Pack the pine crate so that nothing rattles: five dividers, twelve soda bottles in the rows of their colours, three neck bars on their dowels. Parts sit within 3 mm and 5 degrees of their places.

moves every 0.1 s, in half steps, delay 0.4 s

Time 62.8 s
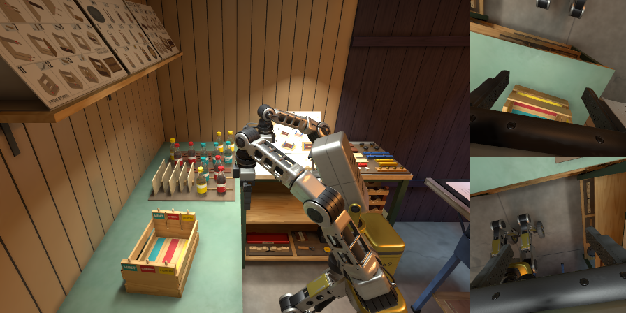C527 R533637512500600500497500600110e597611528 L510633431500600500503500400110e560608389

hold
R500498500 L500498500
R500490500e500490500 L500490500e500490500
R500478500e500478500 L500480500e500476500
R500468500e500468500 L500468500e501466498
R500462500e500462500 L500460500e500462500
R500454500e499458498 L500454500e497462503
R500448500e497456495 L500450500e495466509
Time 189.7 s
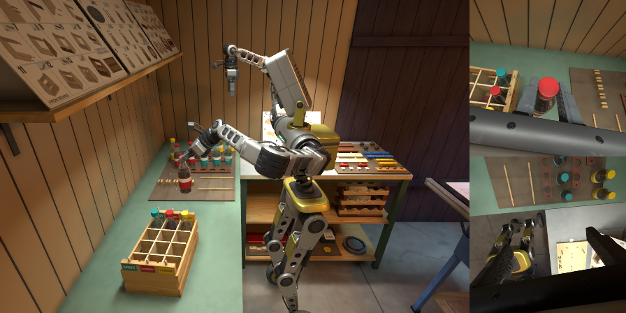C527 R494583599500600500487500599110e556557622 L444622474424564508511500599028e529589411

L471498396499476502500e515510485
L476498410499480502500e512508489
L484498433500486500500e508504494
L491498460500492500500
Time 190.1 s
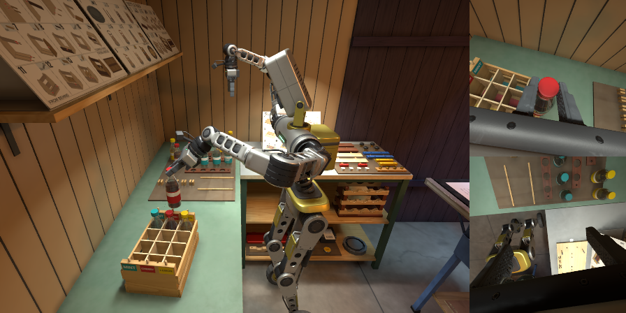C527 R495583599500600500487500599110e556557622 L437622447424564493491500600028e534592406

L496496484
hold
hold
hold
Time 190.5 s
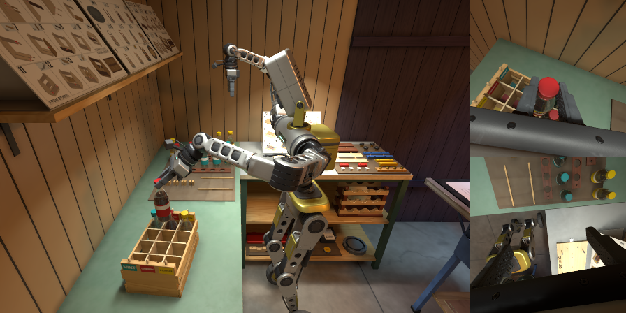C527 R494583599500600500487500599110e556557622 L433622434425564486482500598028e536593404

hold
L501498502
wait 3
L499522502
L499550502499500502500
L500570500
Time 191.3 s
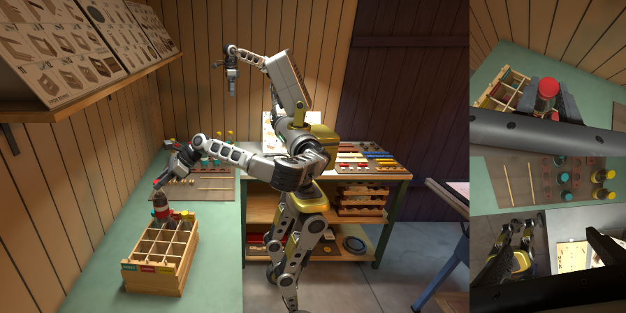C527 R494583599500600500487500599110e556557622 L433622434424564486482500598028e536593404

L501574498
L502566501
L502554501e496514499
L502554501
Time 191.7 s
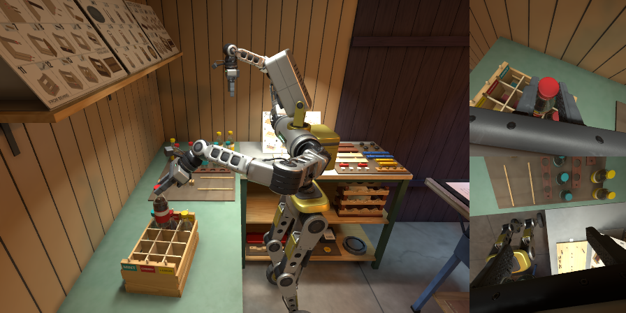C527 R494583599500600500487500599110e556557622 L433632434424563486482500598028e536598403

L502564501
L500576500
L500578500
L502564501
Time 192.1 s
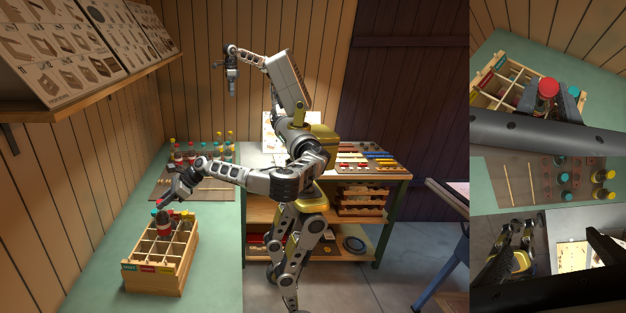C527 R495583599500600500487500599110e556557622 L433646434424563486482500598028e535602403

L502546501e493516504
L502528501e495508503
L502514501e498506501
L502504501e500500500
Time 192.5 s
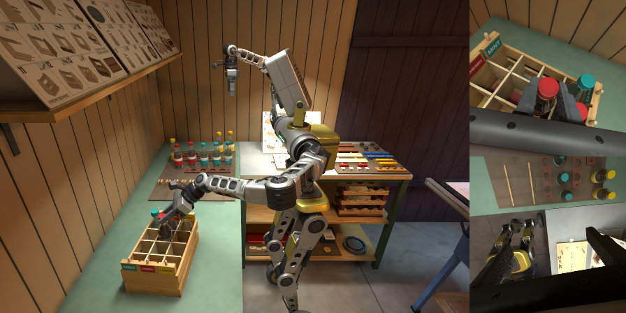C527 R494583599500600500487500599110e556557622 L433662434424563486482500598028e533610403

hold
hold
L500502500501500498510
L500502500501500498509
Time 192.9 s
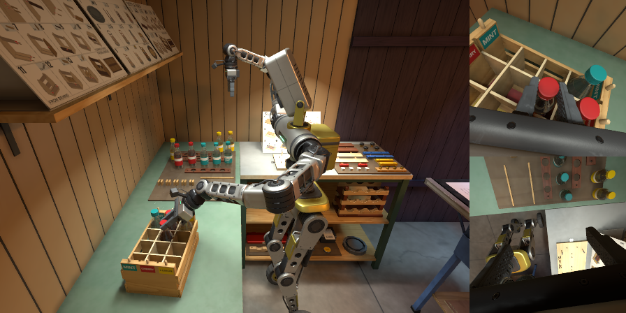C527 R495583599500600500487500599110e556557622 L433666434424563486482500598028e533611403

hold
hold
L500498500
L500478500
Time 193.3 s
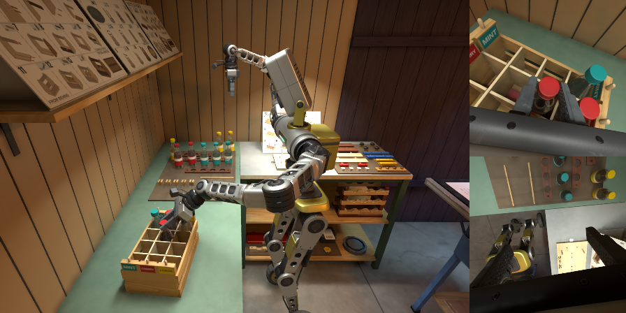C527 R495583599500600500487500599110e556557622 L433667434424564486482500598038e532611404

L499454502
L490440512500502500500
L476442526501504498529
L458464546500510494500
L445488563501514490500e443482553
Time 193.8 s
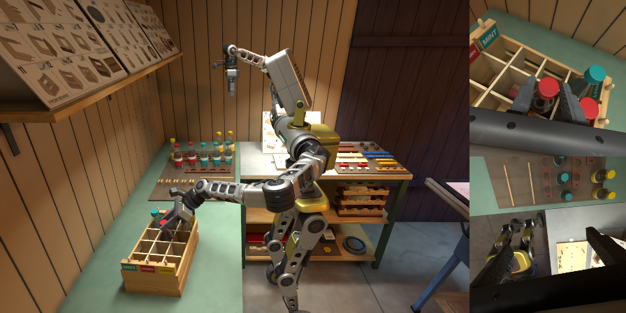C527 R495583599500600500487500599110e556557622 L433663434424564486482500598037e533609403

L438502572501514490500e438488564
L438504572500514492500
L441506568500514492500
L447504562502512492500
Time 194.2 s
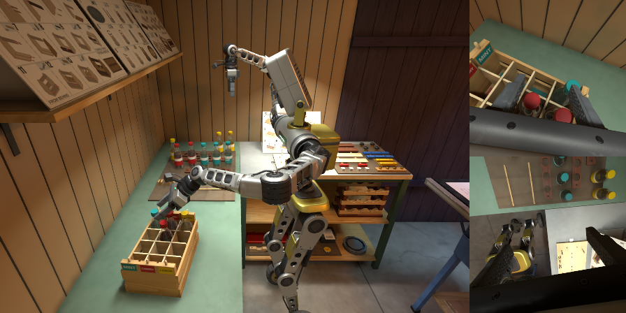C527 R495583599500600500487500599110e556557622 L426654442426566490487500599066e525604410

L459504549502510494500
L472502532499508496500
L485502515
hold
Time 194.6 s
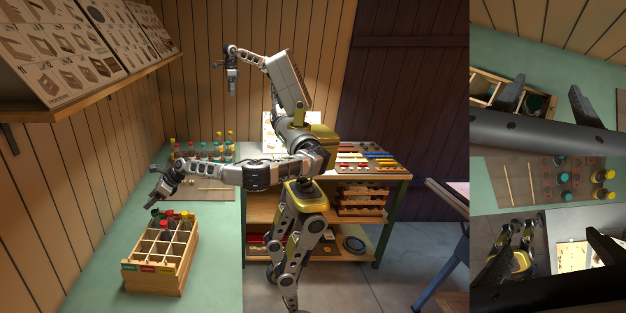C527 R495583599500600500487500599110e556557622 L412654457430571498498500600066e513605426

L500500500
hold
hold
hold
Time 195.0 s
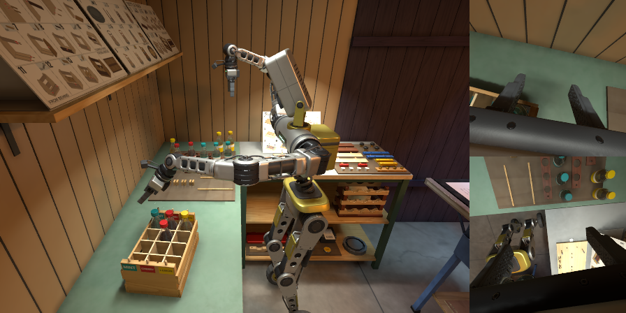C527 R495583599500600500487500599110e556557622 L407655463432574501502500600066e509607432

hold
L499500498
hold
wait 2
B500500497
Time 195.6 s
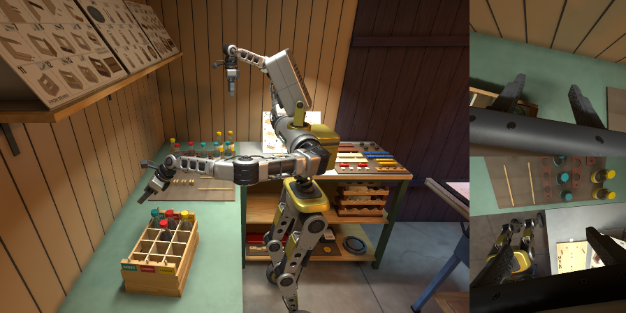C527 R495583599500600500487500599110e556557622 L407655463432573501502500600066e509607431

B500500490
B500500481
B500500471
R501500502 L499500502 B500500461
B500500451
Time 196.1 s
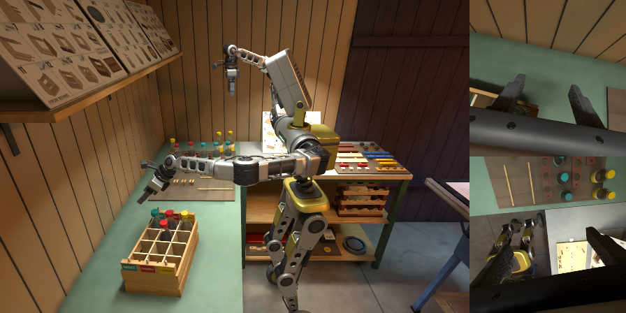C527 R495583599500600500487500599110e558557623 L407655464432573502503500600066e508607432

L501500504 B500500444
B500500437
R502500501 B500500432
B500500427
